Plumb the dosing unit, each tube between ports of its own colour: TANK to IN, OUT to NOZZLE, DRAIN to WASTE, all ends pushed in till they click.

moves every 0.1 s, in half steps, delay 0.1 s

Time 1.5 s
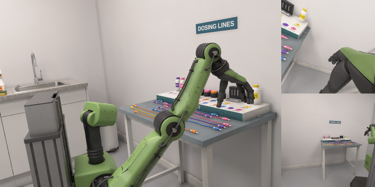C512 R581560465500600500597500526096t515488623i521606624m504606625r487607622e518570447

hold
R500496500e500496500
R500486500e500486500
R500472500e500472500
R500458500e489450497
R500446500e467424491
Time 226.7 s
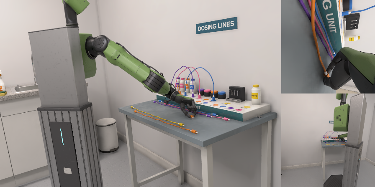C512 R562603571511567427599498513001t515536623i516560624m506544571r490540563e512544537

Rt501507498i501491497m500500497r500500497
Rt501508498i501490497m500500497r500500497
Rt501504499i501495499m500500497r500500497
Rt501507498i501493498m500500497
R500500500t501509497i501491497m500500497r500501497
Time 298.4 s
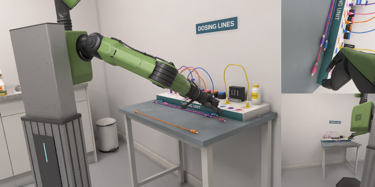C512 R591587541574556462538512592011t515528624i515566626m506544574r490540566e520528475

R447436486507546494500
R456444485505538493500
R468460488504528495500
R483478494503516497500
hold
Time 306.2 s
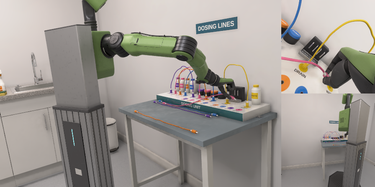C512 R621580574539591509580461547002t515534624i516558626m507545563r490543556e546508506

R514496502542470529500t502518494i503482493
R495494494540472533500t503515495i503485494m500500499
R481492486539476538500t502510497i502490497
R472490475535482544500t502509497i502491497
R468490466532488547500i501492497
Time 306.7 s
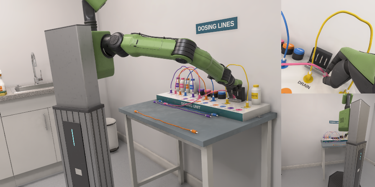C512 R621578574506588547578467552002t515534624i517558626m507545562r490543556e545510505

R474492453529498550500m500500501
R482494441525508551500
R499500427521520548500t502509498
R511506420519530543500r500499501
R522516419517538534500
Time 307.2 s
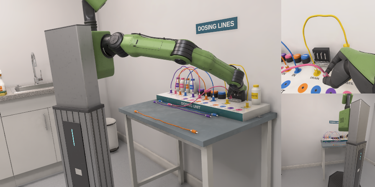C512 R616576560477570567591491541003t515534624i516558626m507545563r490543556e544512503

R525526430512540524500
R521538463504534509500
R516542494497524497500
R508530507495514494500i501490497
Ri501491497
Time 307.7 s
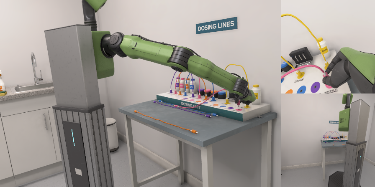C512 R621584550489564576599501514003t515534625i516558626m507545563r490542557e540519502

hold
hold
hold
hold
hold
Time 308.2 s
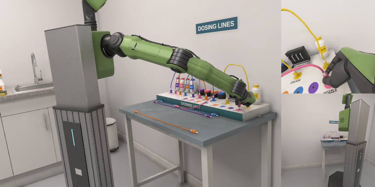C512 R622585550490564576599500513003t515534625i516558626m507545563r490542557e540519502

hold
R499504502508506502500
R498510501515510506500
R498512499513510506500
R498508499
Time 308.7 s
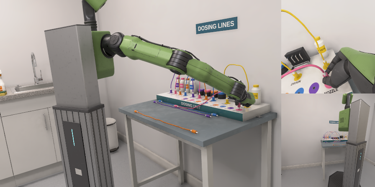C512 R622586550492559580600502509003t515534625i516558626m507545563r490542557e539523502

R500506500502504501500
R498508499
R498506499500502500500
Rt501510497
Rt500512496i501489497
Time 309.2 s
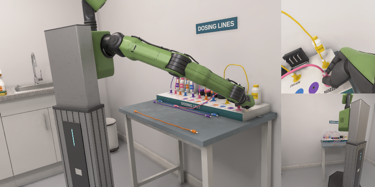C512 R622587550493558581600503506003t516534625i516558626m507545563r490542557e538524502

Rt501514495i502487496r500501499
R500504500t501517494i503483494
R500506500500502500500t502525489i505474488
R500510500t502529487i505470485
R498512499500504500500
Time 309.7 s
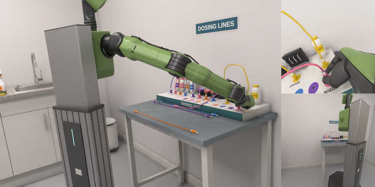C512 R622588550494558581600503505001t516536624i516558626m507545563r490543556e538525502

R498514499
Rm500500499
hold
hold
R498510499t501527488i504471486
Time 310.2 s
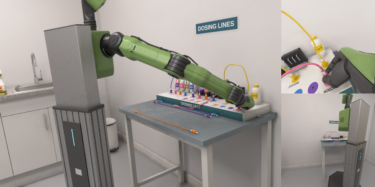C512 R622588550496558582600502504001t517536624i517558626m507545563r490543556e538525502

R497512497
Rt501526489i504472487
hold
hold
R499506502t500513496i501485495
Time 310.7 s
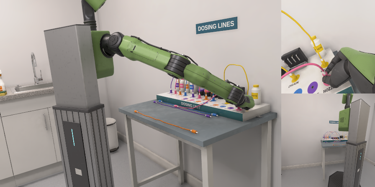C512 R622588549496558582600502504001t517536624i517558626m507545562r490543556e538525502

R499502502499498502500t500499500i501500500
R499500502t500498500i501501500
R500500500499498502500t500498500i501503500
R498492499500496500500t500497500i500503500
R499484498499492498500t500495500i499506500m500499503r500499502
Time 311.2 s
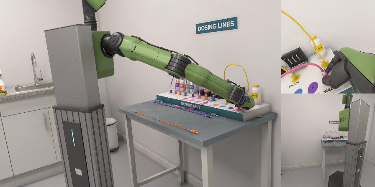C512 R622588550494558581600503505005t517533624i518561626m507545562r490543556e538524501

R499480498499490498500t499495500i498504499m500499506r500499505
R499482498501490498500t499498500i498502499r500499505
R498490499501492498500t499500500m500500506r500499505
Rr500499505
Rm499501503r500499504
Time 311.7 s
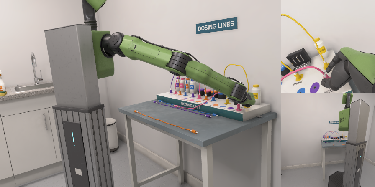C512 R621585549490558581599501512011t516529624i516565625m507544569r490542562e539523502

R500498500t499500500m499500502r500499503
Rm500500502r500499502
Rm500500502
R498500499m500500502
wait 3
R500500508500502500500t500505500i500495500
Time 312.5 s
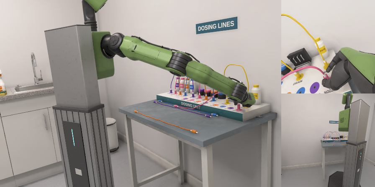C512 R621585549489558581599501512010t515529624i516565625m506544574r490540566e539523502

R500500515
R500498513i500495500
Rt500504500i500495500
Rt500504500i501495500
Rt500504500i501495500
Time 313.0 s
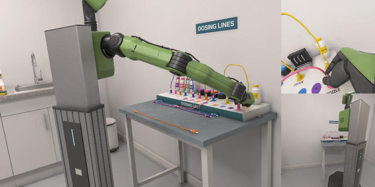C512 R621585551490558581599501512000t515535624i516558626m506544574r490540566e539523502

Rt500504500i501494500
Rt500501500i500498500
R499500498t501511496i502488495m500500499r500500499
R499504498500502500500t502525490i504475488m500500497r500500497
R499508496500504500500t504532486i506469484
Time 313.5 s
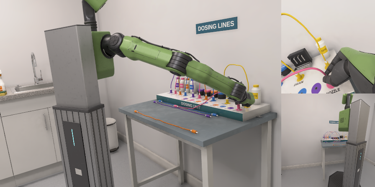C512 R621585551490558581599501511000t515538624i517554626m506544573r490540565e539523502

R501510496500506500500t503530486m500500497r500500497
R501516496500506500500t504532484i506467482m500500497r500500497
R501520496500506500500t504533483i507467481m500500497
R500524494498506499500m500500497r500500497
R498526493498506501500t502532484i506469482m500500497r500500497
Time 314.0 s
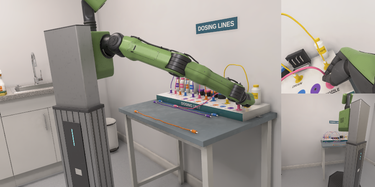C512 R622586550494557582600500508000t518538624i517553625m506544568r490540561e539524502

R498526493t500527488i505474487m500500497
R497524495499504502500t499522491i504479490m500500497r500501498
Rt498516494i502484494m500500499r500502499
Rt497511496i501490496m500500501r500501501
Rt497508497i501492497m500500503r500500503
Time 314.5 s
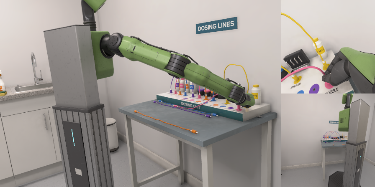C512 R622587550495557582600500506000t518537625i516552626m506544565r490542558e538525502

Rt497509497m500500504
Rr500499503
R496510499498498501500t497508498i501494498m500500502
R495500503498494501500t497502499i500501500m500499503r500499503
R496496505498494501500t497494499i499509500m500499505r500500504
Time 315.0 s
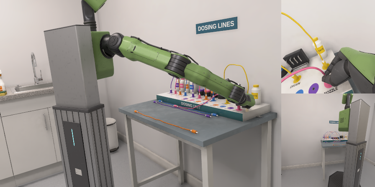C512 R622586550493558581600501508000t517536625i516554626m506544569r490540562e539524502

R498494501t498492500i499512500m500500505r500500504
R496494493500498500500t498491500i498512500m500500502
R496494484t499495500i499507500m500500501
R501496475i500502500
R503492468500498500500
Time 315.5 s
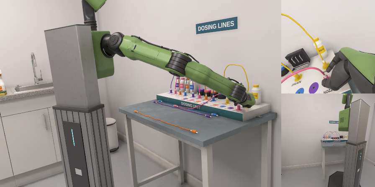C512 R621585547491558581600501510012t515528624i515566625m506543574r490540566e539523502

R498486458501494502500
R486476450505490506500
R475458464507480504500
R471430500511466499500
R466424546512458493500
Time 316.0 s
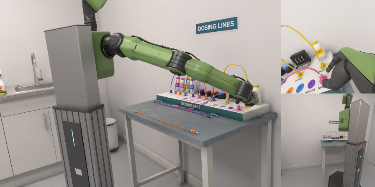C512 R618576539478554581597502524011t515528624i516565625m506543574r490540566e540520502

R461442582513458491500
R455464604513462491500
R450474606512466493500
R445480603510468493500
R441484595511470491500
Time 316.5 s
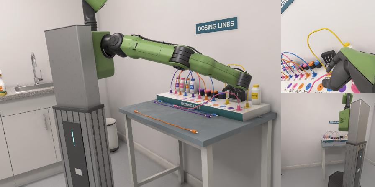C512 R605566563455548576583491555011t515528624i516565625m506543574r490540566e543516504

R447486582509476492500
R459488563508484494500
R472490538505490497500
R487496517
R497498503
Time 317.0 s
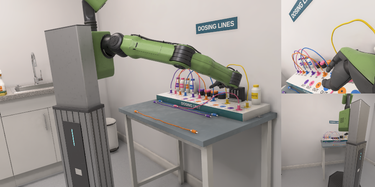C512 R596563577447546571574485565011t515528624i516565625m506543574r490540566e544515504

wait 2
B499500503
B494500513
B488500529
R498498501 B481499545
B476499557
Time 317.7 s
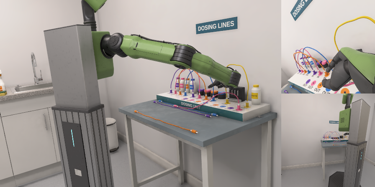C512 R593563582443545569571485569011t515528624i516565625m506543574r490540566e545516509

R497498503 B472498566
B469498573
R497498501 B468498577
B468498576
R498500499 B469498573
